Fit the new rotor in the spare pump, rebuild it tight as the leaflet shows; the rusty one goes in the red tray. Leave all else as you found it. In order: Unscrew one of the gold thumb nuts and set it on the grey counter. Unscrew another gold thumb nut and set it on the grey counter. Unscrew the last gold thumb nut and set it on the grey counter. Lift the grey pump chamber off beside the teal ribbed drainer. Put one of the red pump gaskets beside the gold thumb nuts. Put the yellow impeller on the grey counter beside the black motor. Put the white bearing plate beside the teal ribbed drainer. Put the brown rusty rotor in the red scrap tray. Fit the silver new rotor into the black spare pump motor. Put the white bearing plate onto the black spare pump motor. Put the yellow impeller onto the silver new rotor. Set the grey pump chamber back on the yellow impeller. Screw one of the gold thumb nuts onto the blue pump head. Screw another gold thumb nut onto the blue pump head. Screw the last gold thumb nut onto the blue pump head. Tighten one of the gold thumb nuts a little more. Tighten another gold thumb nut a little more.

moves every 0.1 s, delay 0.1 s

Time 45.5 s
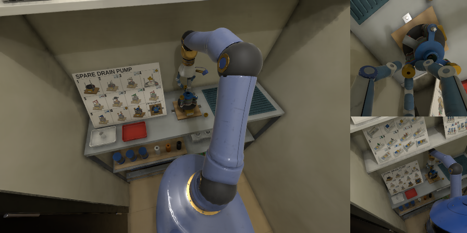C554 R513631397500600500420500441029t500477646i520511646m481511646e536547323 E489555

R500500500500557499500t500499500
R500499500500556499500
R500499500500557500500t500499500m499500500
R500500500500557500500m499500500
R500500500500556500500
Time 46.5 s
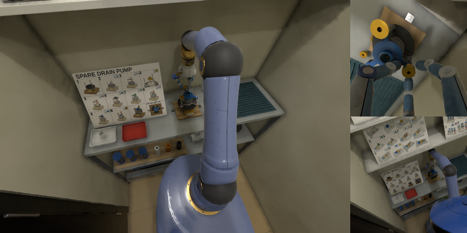C554 R513631397500600500484500599032t500476646i521511646m479512646e524546321 E489555

R500499500501557500500
R500500500500557500500
R500500500500557500500
R500500500500557500500
R500500500500556500500
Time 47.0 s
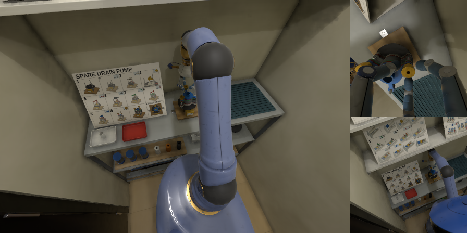C554 R513631397500600500576500565032t500476646i521511646m479512646e519546320 E489555

R500500500500557500500
R500499500501556499500
R500499499501556499500
R500499499501557500500
R500500500500558500500
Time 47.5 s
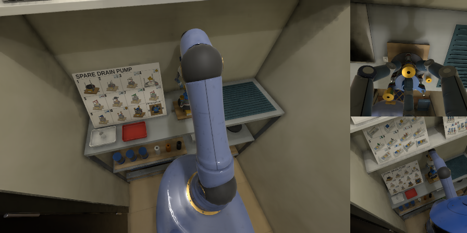C554 R513631397500600500595500469032t500476646i521511646m479512646e513547320 E489555

R500500500500557500500
R500500500500556500500
R500499500501557500500
R500499500501552499500
R500500500500533499500
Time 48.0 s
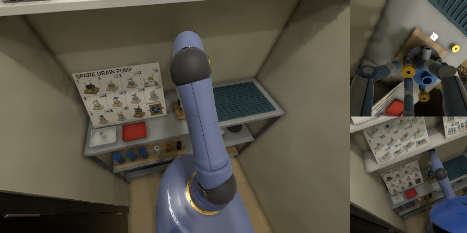C554 R513631397500600500522500403032t500476646i521511646m479512646e507548319 E489555

R500500500500513500500
hold
hold
Rt500502500i499500500m502499500
Rt500504500i497498500m504498500
R500500500t500504500
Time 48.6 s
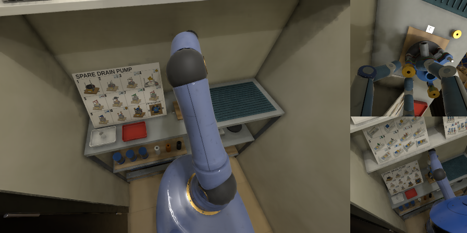C554 R513631397500600500502500400032t500476646i521512646m479512646e505549319 E489555

Rt500504500i497498500m504498500
Rt500504500i497498500m504498500
Rt500504500i496498500m504498500
Rt500501499i498499499m503498499
Rt500506497i492496496m509495495
Rt500511494i486492492m514491491
Rt500512494i485491491m515491490
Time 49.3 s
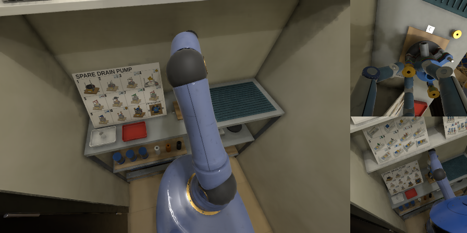C554 R513631397500600500502500400021t500482646i517509646m485509646e505549319 E489555

R500499500500497500500i485492492m514491492
R500499500500478500500
R500499500500457500500i486491493
R500499500499445500500t500511495i487491493
R500499500499443500500
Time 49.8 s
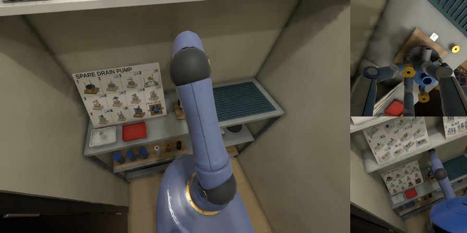C554 R513631397500600500542500409019t500483646i515510645m485509646e507548319 E489555

R500500500500443500500
R500500500500443500500
R500500500499443500500
R500500500499444500500
R500500500499443501500
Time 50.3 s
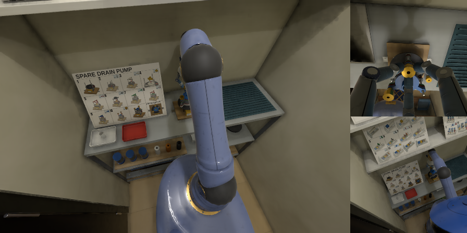C554 R513631397500600500599500489019t500483646i515510645m485509646e513547320 E489555

R500500500499443501500
R500500500500443500500i488490493m515492492
R500500500500443500500
R500500500500443500500
R500500500499443500500
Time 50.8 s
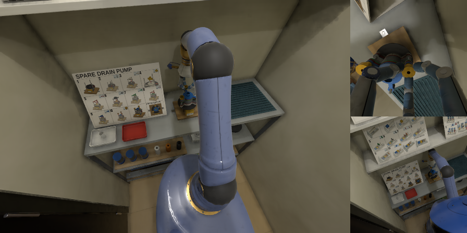C554 R513631397500600500561500579019t500483646i516509645m485509646e519546320 E489555

R500500500499443500500
R500501500499443500500
R500500500500444501500
R500500500500443501500
R500501500500443500500
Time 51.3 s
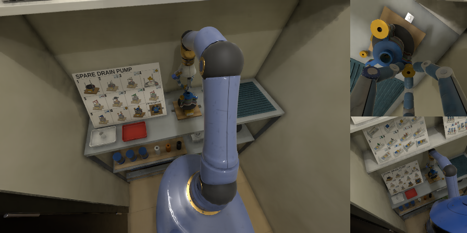C554 R513631397500600500464500593019t500482646i516509645m485509646e524546321 E489555

R500501500500443500500
R500501500499443500500
R501501500500443500500
R500501500500442500500
R500501500500443500500
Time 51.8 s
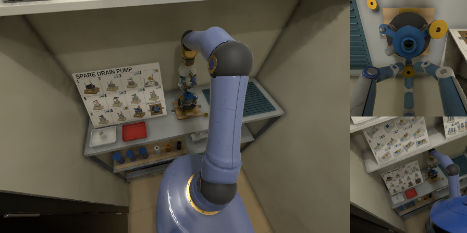C554 R513631397500600500401500517019t500483646i516509645m485509646e530546322 E489555

R501501500500444500500
R501501500500444500500
R501501500500444500500i487490492m513491492
R501501500500443500500
R501501500500443500500
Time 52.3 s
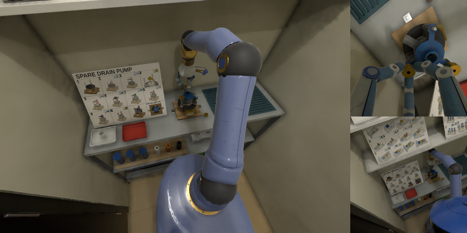C554 R513631397500600500434500425019t500483646i516509645m485509646e535547323 E489555

R501501500500443500500
R501501500500444500500
R500501500500447500500
R500501500500466500500
R501501500500486500500
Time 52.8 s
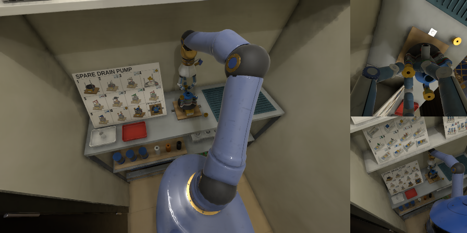C554 R513631397500600500525500403019t500482646i516509645m485509646e541549324 E489555

hold
hold
Rt500508497i491492495m511493495
R500500500500504500500t500503499i497497499m504498499
R500500500500523500500t500499500i501500500m499500500
R500500500499544500500t500499500i501501500m499501500
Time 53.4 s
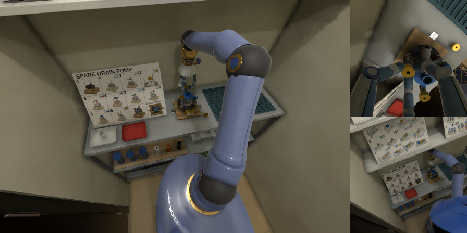C554 R513631397500600500529500404020t500482646i516509645m484509646e542549324 E489555

R500501500499555500500t500498500i501501500m498500500
R500501501500558500500t500498500i502502500m498500500
R501500500500558500500t500498499m498500499
R500499500500557500500
R500499500500557500500
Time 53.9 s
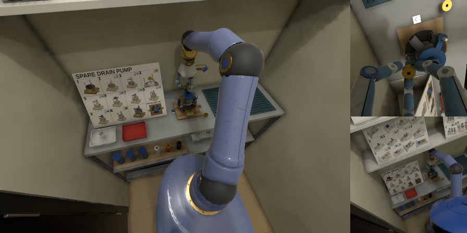C554 R513631397500600500441500419026t500479646i518510646m482510646e536547323 E489555

R500500500500556499500
R500500500500556499500t500499501i501501500m499501501
R500499500500557500500t500498501m498501501
R500499500500557500500i502501501
R500500500500557500500
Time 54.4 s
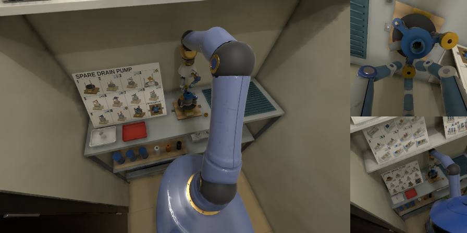C554 R513631397500600500400500508029t500477646i519511646m480511646e531546322 E489555

R499500500500558500500m499501500
R500500500500556500500
R500500500500556500500t500499500
R500500500500557500500
R500499500500557500500
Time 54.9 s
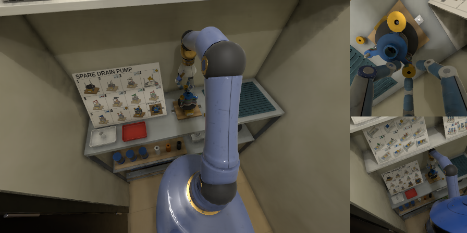C554 R513631397500600500455500589032t500476646i521512647m479512646e525546321 E489555

R500499500500557500500
R500500500500557500500
R500500500500557499500
R500500500501556499500
R500500499501556500500
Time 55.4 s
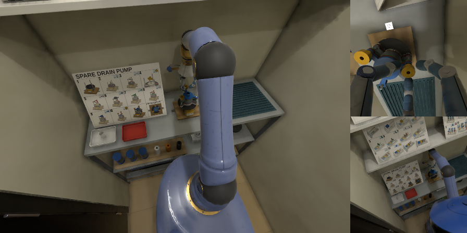C554 R513631397500600499553501585033t500475646i521512647m479512646e520546320 E489555

R500499499501557500500
R500499500500557500500
R500500500500557500500
R500500500501557500500
R500499500501557500500e492501499
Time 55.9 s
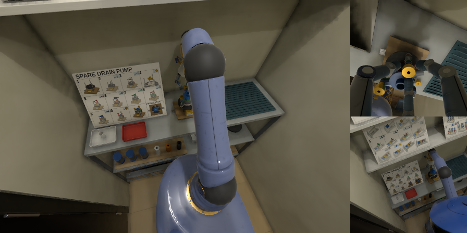C554 R513631397500600500600500499033t500475646i521512647m479512646e514547320 E489555

R500499500500557500500
R501500500500556500500
R500500500501557499500
R499500500501557499500
R499499500500553500500
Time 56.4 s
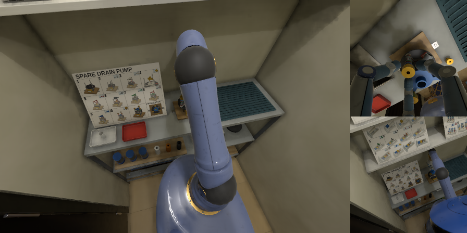C554 R513631397500600500551500414033t500475646i521512647m479512646e509548319 E489555

R500499500500533500500
R501500500500514500500
hold
hold
Rt500502500i497499500m502499500
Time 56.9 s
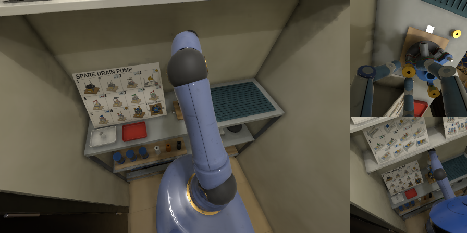C554 R513631397500600500501500400033t500475646i521512647m479512646e506549319 E489555

Rt500504500i495498500m504498500
hold
Rt500504500i495497500m504498500
Rt500504500i496497500m504498500
Rt500504500i500500499m499500500
Rt500500501i498499499m501499500
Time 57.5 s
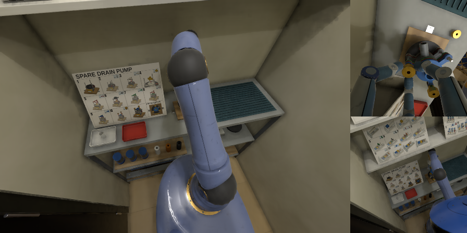C554 R513631397500600500502500400023t500481646i516510647m483510647e506549319 E489555

Rt500504498i492495496m507496497
Rt500508496i485491493m514492493
Rt500512493i482489490m517490490
R500500500500496500500t500511494m516491491
R500499500500477500500i484490491
R500499500500456500500
R500500500500445500500
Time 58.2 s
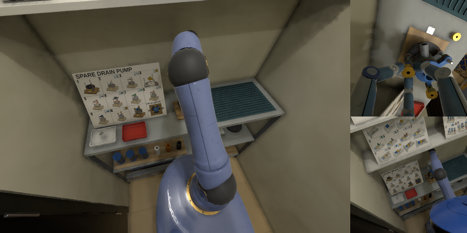C554 R513631397500600500514500401019t500482645i514509646m484509646e506549319 E489555

R500499500500443500500
R500499500499444500500
R500500500499444500500
R500500500499443500500
R500500500500443501500
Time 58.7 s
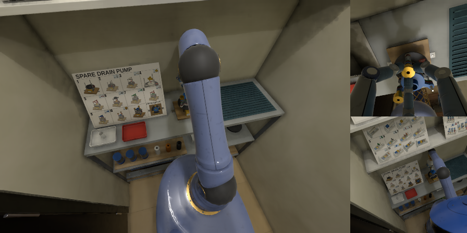C554 R513631397500600500591500459019t500482645i514509646m484509646e512547319 E489555

R500500500499444501500
R500500499499444500500
R500500499500443500500
R500500499500443500500
R500500499499443500500
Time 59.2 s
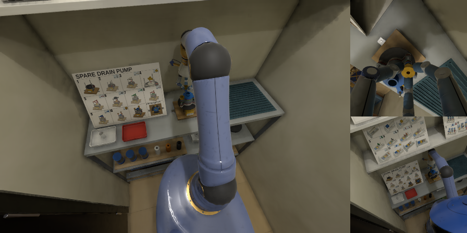C554 R513631397500600500582500557019t500482645i514509646m484509646e518546320 E489555

R500500499499444500500i485489491m515492492
R501500499499444500500
R501500499499443500500
R501501500499442500500
R501501500500443501500
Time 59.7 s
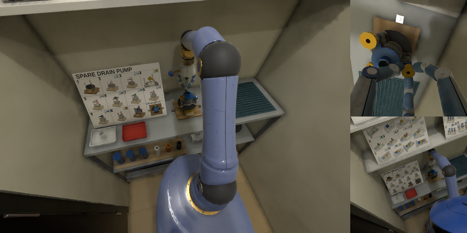C554 R513631397500600500494500600019t500482645i514509646m484509646e523546320 E489555

R501500500500443501500
R501500500500443500500
R501501500500443499500
R501501500500443500500
R501501500499443500500
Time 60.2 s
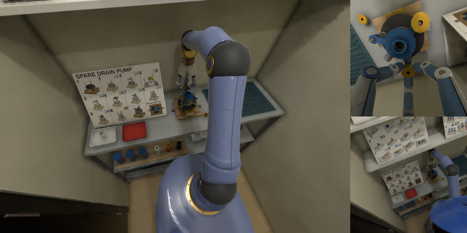C554 R513631397500600500412500547019t500482645i514509646m484509646e529546321 E489555

R501501500500443500500i486489492
R501501500500442500500
R501500501500447500500
R501499501500467500500
R501497501500483500500
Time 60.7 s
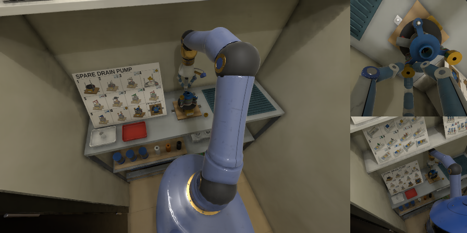C554 R513630397500600500414500450019t500482645i515509646m484509646e534547323 E489555

R501497500500475500500
R501498500500457500500
R501498500501446500500
R500498501501443501500
R500498500500443501500
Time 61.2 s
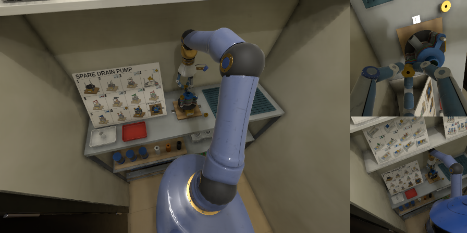C554 R513630397500600500460500408019t500482645i515509647m484509646e538548323 E489555

R500498500500447500500
R500499500500466500500
R500500500
hold
hold
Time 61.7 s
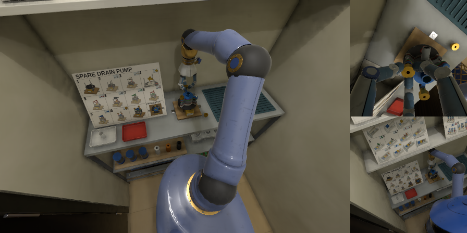C554 R513630397500600500530500405019t500482645i515508647m485509646e542549324 E489555

R500489500e503499498
R501479498500503500500e503496494
R508478489500520500500e501488484
R515484477500539500500e499480472
R521490467500551500500
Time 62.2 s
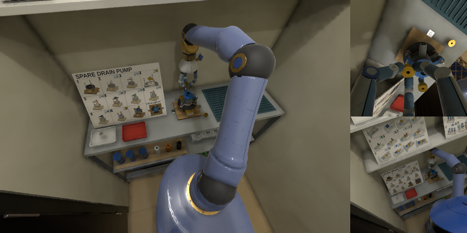C554 R514624395500600500519500402019t500482645i515508647m485509646e543547321 E489555

R525494462500555500500t500512495i485490491m513491493
R527497459499556500500
R527499459499556500500
R525503462499556500500
R523508465499556500500
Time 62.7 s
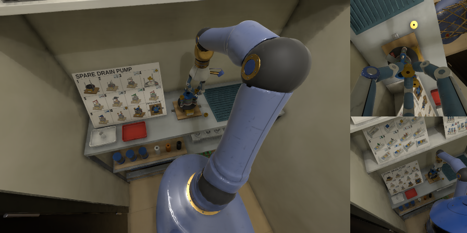C554 R527621376500600501430501428019t500482646i515508646m485509646e540535300 E489555

R520514470499557500500
R517520474499556500500
R513525479499556500500
R511529483499556500500
R508534487499555500500
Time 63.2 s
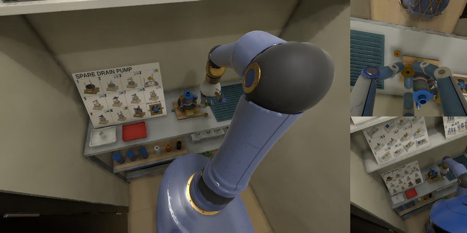C554 R536630362500600501402500522019t500481646i515508646m485509646e536531289 E489555

R507538490499556500500
R505541492500556500500
R503542495500555500500
R502540497500549500500
R501535499500540500500
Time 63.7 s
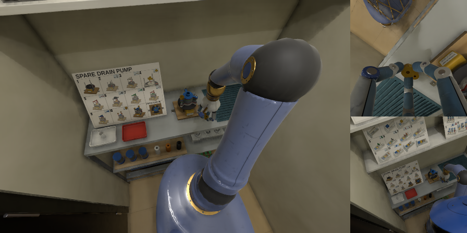C554 R540650357500600500466500594019t500481646i515508646m485509646e538533297 E489555

R500526499500524500500
R500517499t500513494i485491492m513491493
R500508500e504503505
R500503500501500500500e504501502
R500500500
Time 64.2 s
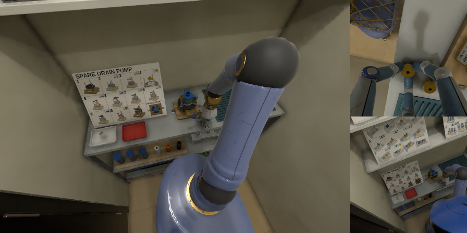C554 R540662356500600499503501600019t500481646i515508646m484508646e539537306 E489555

hold
Rt500510496i489493494m510493495
Rt500503498i496497498m503498498
Rt500499500i501500500m499500500
Rt500499500i501501500m499501500
Rt500498500i502501500m499501500
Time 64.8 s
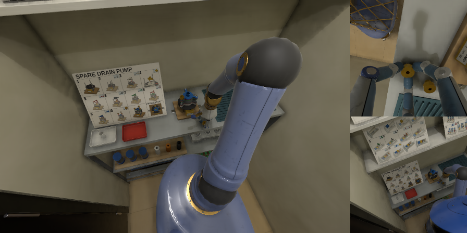C554 R540662356500600500503500600022t500480646i516508647m483509646e540537306 E489555

Rt500498500i502501500m498501500
Rt500495500i506503500m496503500
Rt500495500i506504500m496503500
Rt500497500
hold
hold
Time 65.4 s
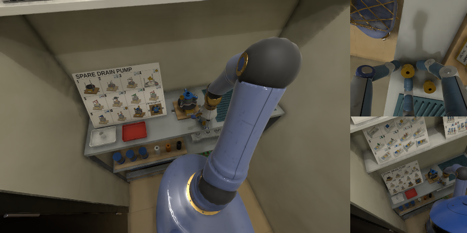C554 R540662356500600500503500600035t500474646i522513647m478512646e540537306 E489555

hold
R500498500
R500489500
R500478500500503500500
R500468500500520500500
R499461501499539500500
